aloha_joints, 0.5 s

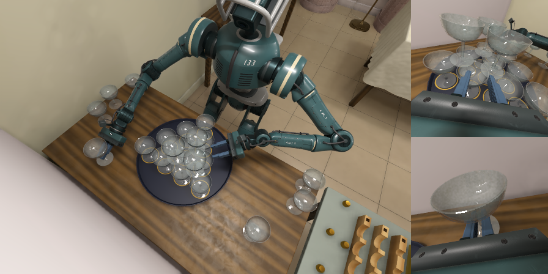R joints 37 42 -40 79 17 -26 -141, 686 -326 91, 93 6 -36, 7 -100 0, 9. L joints 31 66 -59 136 22 -25 -142, 408 98 147, 61 -70 -37, -75 -66 -1, 38. Torso joints 373. Base. Camera 780 261 937, -45 -26 -86, -55 84 3
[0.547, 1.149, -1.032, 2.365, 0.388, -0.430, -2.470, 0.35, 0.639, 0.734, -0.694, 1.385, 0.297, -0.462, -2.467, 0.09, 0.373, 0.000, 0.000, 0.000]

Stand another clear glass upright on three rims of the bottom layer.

[0.053, 1.202, -0.646, 2.368, -0.087, -0.527, -2.051, 0.35, 0.639, 0.990, -0.763, 1.754, 0.551, -0.499, -2.531, 0.06, 0.373, 0.000, 0.000, 0.000]
